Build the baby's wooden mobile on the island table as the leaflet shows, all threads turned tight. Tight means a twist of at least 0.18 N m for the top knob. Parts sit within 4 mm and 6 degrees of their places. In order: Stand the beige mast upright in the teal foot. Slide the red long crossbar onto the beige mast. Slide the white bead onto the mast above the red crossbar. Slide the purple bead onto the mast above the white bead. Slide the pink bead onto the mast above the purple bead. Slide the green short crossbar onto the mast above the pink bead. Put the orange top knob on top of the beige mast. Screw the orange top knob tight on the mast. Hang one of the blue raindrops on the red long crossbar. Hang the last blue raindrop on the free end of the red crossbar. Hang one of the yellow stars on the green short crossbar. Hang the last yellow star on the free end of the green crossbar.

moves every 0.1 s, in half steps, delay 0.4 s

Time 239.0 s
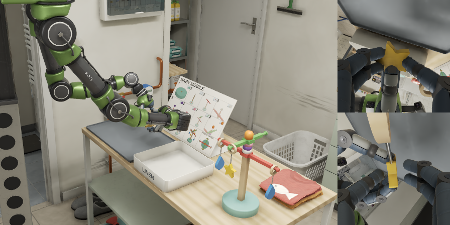C524 R485711696443565550521571432028t500477645i512522647m488522647e451655616 L484710700521569431580529552024t500520644i512479646m488479646e377669697

Rt500505500i500494500m500494500
Rt500504500i500494500m500494500
Rt500504500i500494500m500494500
Rt500504500i500494500m500494500
Rt500504500i500494499m500494499
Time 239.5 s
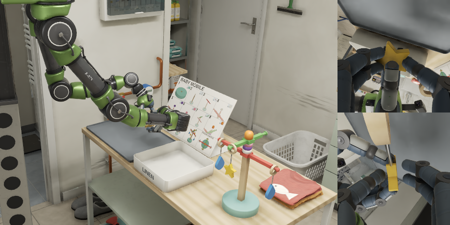C524 R485711697443565550521571433020t500480645i512518647m488518647e451655616 L484710700521569431580529552024t500520644i512479646m488479646e377669697

Rt500499500i500494499m500494499
Rt500502499i500498499m500497499
Rt500506497i500496498m500496498
Rt500510496i500494497m500494497
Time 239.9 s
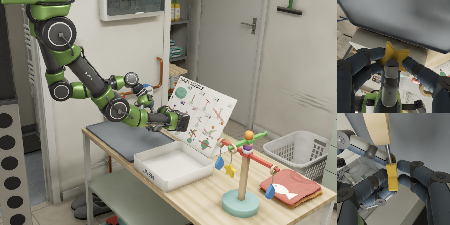C524 R485711697443565550521571433011t500484645i512512647m488512647e451655616 L484710700521569431580529552024t500520644i512479646m488479646e377669698

hold
Rt500508497
hold
hold
hold
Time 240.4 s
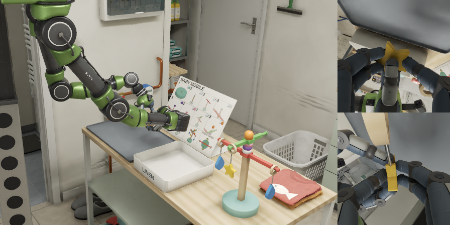C524 R485711697443565550521571433008t500485645i512510647m488510647e451655616 L484710700521569431580529552024t500520644i512479646m488479646e377669698

hold
R499496498
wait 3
Lt500495499i500504499m500504499
Lt500501500i500499500m500499500
Lt500508501i500493501m500494500
Lt500510501i500492501m500492500
Lt500509501i500492501m500492501
Lt500504500m500494500
Li500498500m500498500
hold
